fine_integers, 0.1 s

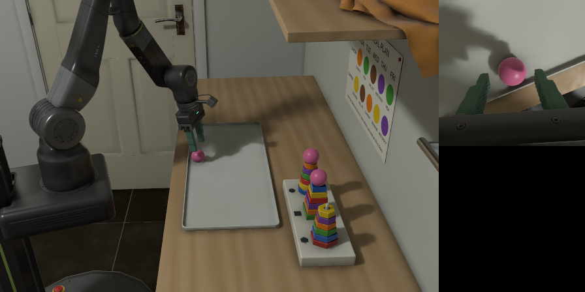R 463 58 870, 14 -10 -99, -59 -80 0, 56. Base. Camera 154 -1232 1619, 25 83 -50, 95 -30 -3
46283,5835,87030,29233,-9622,2479,5580,0,0,0

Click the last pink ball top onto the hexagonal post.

46319,5768,84484,29246,-9601,2484,5580,-1,-1,-1
